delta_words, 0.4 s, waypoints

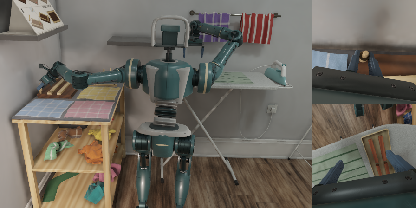R 270 409 1858, 0 100 0, -99 0 10, 110. L -730 594 1641, -71 70 12, 18 1 98, 22. Base. Camera 660, 1 39 92, 100 -3 0

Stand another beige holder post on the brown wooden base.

R left 1 tipaway 0 L left 1 down 2 away 1 cw 1 tipright 1 close 11 B501501500
